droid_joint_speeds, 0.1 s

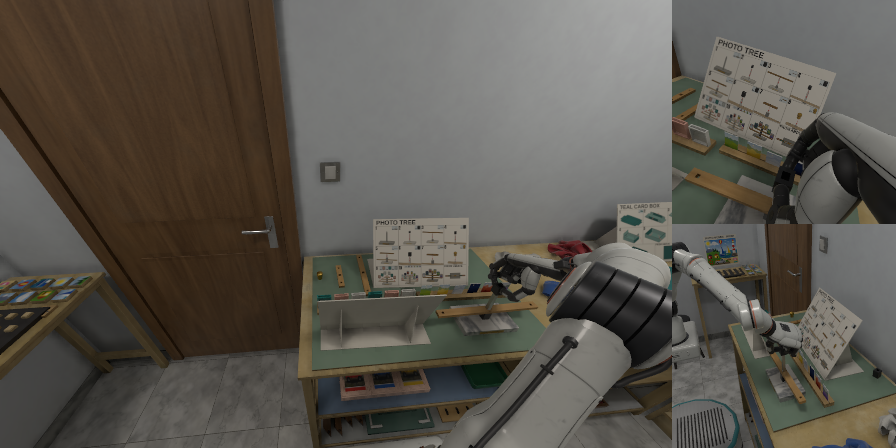R joints 61 37 75 21 84 -94, 504 -450 177, 1 37 -93, 100 -2 0, 9, tips 24 44 154, 25 86 157, 9 64 89, -14 60 80, -31 59 73. Torso joints 527. Base. Camera 30 146 775, 84 -8 -53, -9 -100 0

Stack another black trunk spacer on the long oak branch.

[0.00, 0.00, 0.00, 0.00, -0.01, 0.00, 1.00, 0.000, 0.000, 0.000, 0.000, 0.000, 0.000, 0.000, 0.000, 0.000, 0.000, 0.000, 0.000, 0.000, 0.000, 0.000, 0.000, 0.000, 0.000, 0.00]
